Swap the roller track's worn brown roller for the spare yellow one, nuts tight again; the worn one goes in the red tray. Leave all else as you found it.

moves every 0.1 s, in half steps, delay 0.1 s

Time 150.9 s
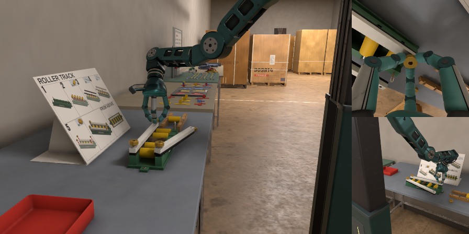C513 R480565520499600501492499600021t500481651i516510652m484509651e535495501

R500498500502388502500
R500498498502388500500t500510495i485491491m514492492
R498498498502388500500
R498498498502386498500
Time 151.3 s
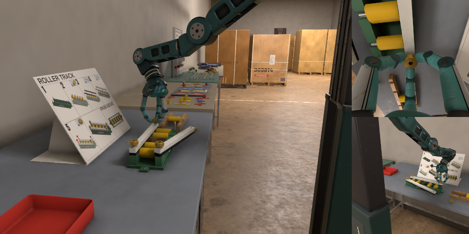C513 R480565520498600501421498561021t500481651i517510652m484509651e523484501

R498498498502386498500
R498498498502386498500t500511495i483490491m516491492
R500498498502388498500
R500500498502386498500
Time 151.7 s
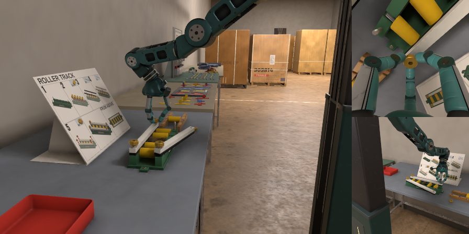C513 R480564520499600500402499482021t500481651i516509652m483510652e521486494

R500500498500386500500
R500498498500386500500
R500500498502386500500
R500500498502388502500i485491491m515492492
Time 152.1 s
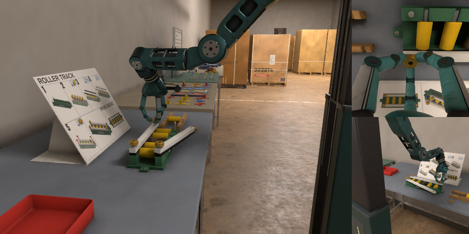C513 R480564520501600499447500415021t500481651i516509652m484510652e531498486

R502498498500388502500
R502500498500386502500t500510496i485491492m514492493
R502500498500384504500
R502498498498386504500
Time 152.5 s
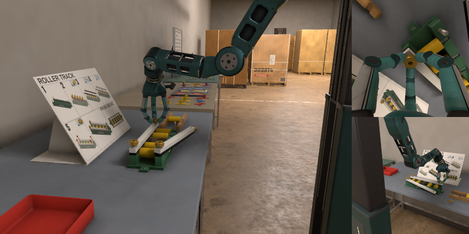C513 R480564520502600500527499404021t500481652i516509652m484509652e545507481

R502498500500394504500i486492493m513492493
R500498500500434504500i487492493
R500498500500474504500t500509495i487492493m512493493
Rt500509496i488492493m512493494
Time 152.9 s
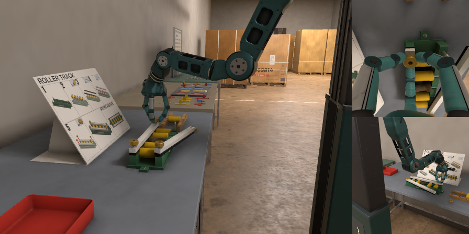C513 R480564520501600500578499437021t500481652i516509652m483510652e553511481

Rt500508496m511493494
Rt500507497i490494495m509495495
R500498500500504500500t500502499i497498499m503498499
R500498500500510500500t500499500i501500500m499500500
